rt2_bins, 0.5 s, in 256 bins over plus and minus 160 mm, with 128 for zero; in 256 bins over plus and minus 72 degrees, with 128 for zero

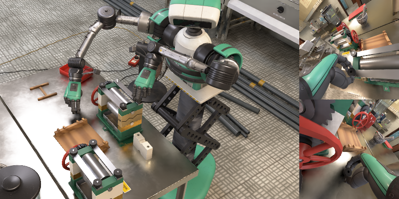R 569 -180 16, 0 0 -100, 63 78 0, 21, tips 15 29 124, 24 65 125, 5 65 125, -10 43 56, -22 42 51. L 403 87 199, 0 0 -100, -88 -48 0, 19, tips 14 -30 124, 24 -66 125, 6 -62 124, -9 -40 59, -21 -40 53. Base. Camera 1175 1071 1183, -51 -60 -62, -80 60 7

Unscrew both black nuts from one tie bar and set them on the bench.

0 128 128 128 128 128 128 240 128 128 128 128 128 128 129 129 129 128 128 128 128 128 128 128 128 131 128 128 140 243 127 134 131 128 126 129 128 125 129 127 127 127 128 127 127 128 128 128
